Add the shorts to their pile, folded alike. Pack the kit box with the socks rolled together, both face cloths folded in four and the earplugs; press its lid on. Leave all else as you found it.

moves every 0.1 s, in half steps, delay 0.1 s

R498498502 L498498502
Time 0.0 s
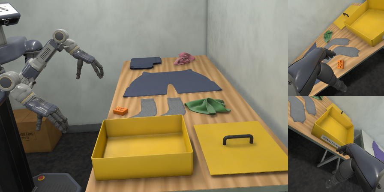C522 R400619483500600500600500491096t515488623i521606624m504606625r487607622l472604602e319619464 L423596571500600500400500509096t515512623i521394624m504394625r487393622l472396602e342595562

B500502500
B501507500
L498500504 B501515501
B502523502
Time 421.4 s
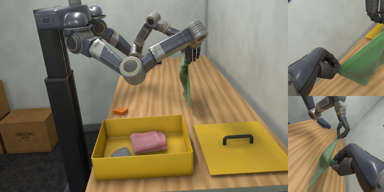C522 R547583564500595531501469595000t517541623i520555625m504552624r488550622l472551610e483573505 L547583621523597493406524526000t514453621i521446625m504448624r487450622l473448609e477595676

R496500500
hold
hold
hold
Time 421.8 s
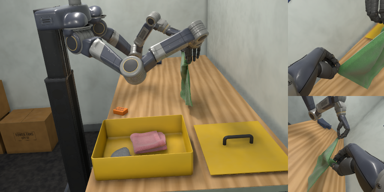C522 R547583564500595531501469595000t517541623i520555625m504552624r488550622l472551610e483573505 L547583621523597493407524526000t514453621i521446625m504448624r487450622l473448609e477595676

hold
hold
hold
hold
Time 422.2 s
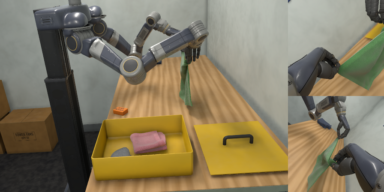C522 R547583564500595531501469595000t517541623i520555625m504552624r488550622l472551610e483573505 L547583621523597493406524526000t514453621i521446625m504448624r487450622l473448609e477595676

hold
hold
hold
hold
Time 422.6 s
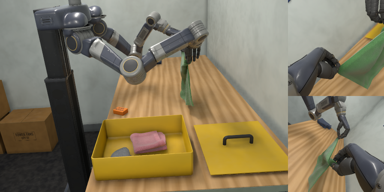C522 R547583564500595531501469595000t517541623i520555625m504552624r488550622l472551610e483573505 L547583621523597493406524526000t514453621i521446625m504448624r487450622l473448609e477595676

hold
hold
hold
hold
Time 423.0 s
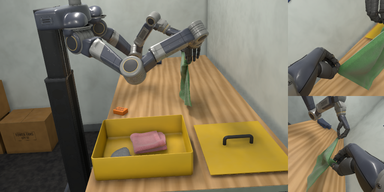C522 R547583564500595531501469595000t517541623i520555625m504552624r488550622l472551610e483573505 L547583621523597493406524526000t514453621i521446625m504448624r487450622l473448609e477595676

hold
hold
hold
hold
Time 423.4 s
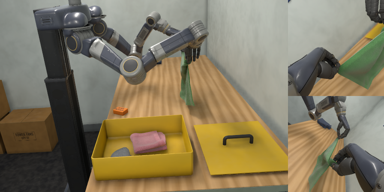C522 R547583564500595531501469595000t517541623i520555625m504552624r488550622l472551610e483573505 L547583621523597493406524526000t514453621i521446625m504448624r487450622l473448609e477595676

hold
hold
hold
hold
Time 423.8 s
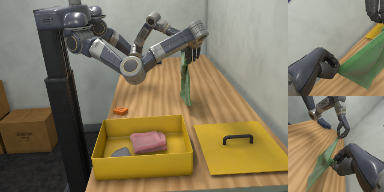C522 R547583564500595531501469595000t517541623i520555625m504552624r488550622l472551610e483573505 L547583621523597493406524526000t514453621i521446625m504448624r487450622l473448609e477595676

hold
hold
hold
hold
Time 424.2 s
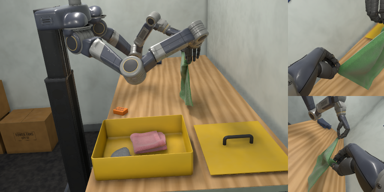C522 R547583564500595531501469595000t517541623i520555625m504552624r488550622l472551610e483573505 L547583621523597493406524526000t514453621i521446625m504448624r487450622l473448609e477595676

hold
hold
hold
hold
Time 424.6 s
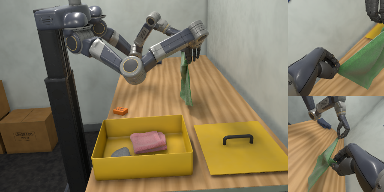C522 R547583564500595531501469595000t517541623i520555625m504552624r488550622l472551610e483573505 L547583621523597493406524526000t514453621i521446625m504448624r487450622l473448609e477595676

hold
hold
hold
R494498500500510498500 L494500502
R490498501500518498500 L492498502500498498500
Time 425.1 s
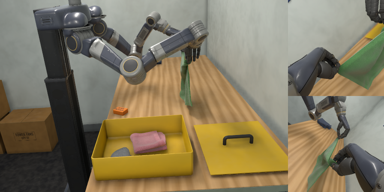C522 R547583564500595531502469595000t517541623i520555625m504552624r488550622l472551610e483573505 L547583621523597493406524526000t514453621i521446625m504448624r487450622l473448609e477595676

R488498501500522500500 L490498501
R488498501500522500500 L488498501
R488498501500522500500 L488498501500500498500
R488498501502524500500 L490498503500498498500
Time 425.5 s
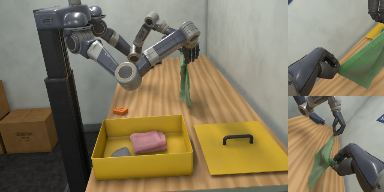C522 R545583564506595530517469594000t516541623i520555625m504552624r488550622l472551610e478578502 L545583622524597493407525525000t514453621i521446625m504448624r487450622l473448609e476596676

R488496503502526498500 L490498503500498498500
R486498503500526498500 L488498501
R486498501500526500500e475514485 L486498501500498498500
R486498501500528500500e475512485 L488498503
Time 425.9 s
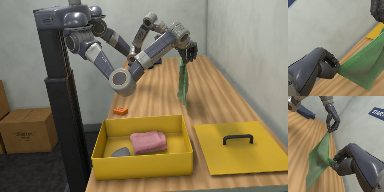C522 R543583564512595529535469588000t516541623i520555625m504552624r488550622l472551610e472583499 L543583622526596493407526524000t514453621i521446625m504448624r487450622l473448609e475597676

R486498503500528500500e475514489 L488498503
R486498503500528500500 L488498503500498498500
R488498503500530498500 L486498503
R486498503500530498500 L486498501498498498500
